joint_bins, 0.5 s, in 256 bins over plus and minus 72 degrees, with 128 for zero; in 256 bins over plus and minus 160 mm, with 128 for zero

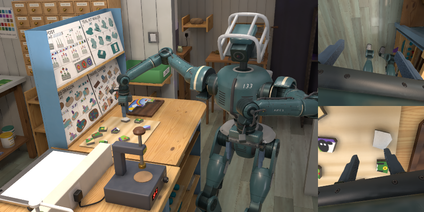R joints 47 119 -72 92 109 -68 38, 203 -659 78, 1 -1 -100, -91 -42 -1, 55. L joints 108 36 -95 77 103 -98 41, 537 215 211, 0 0 -100, 0 -100 0, 110. Torso joints 377. Base. Camera 1554 583 886, -74 -54 -39, -57 82 -5

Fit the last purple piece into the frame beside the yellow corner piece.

127 108 148 131 113 114 77 128 128 128 128 128 128 128 128 255 128 128 128 128
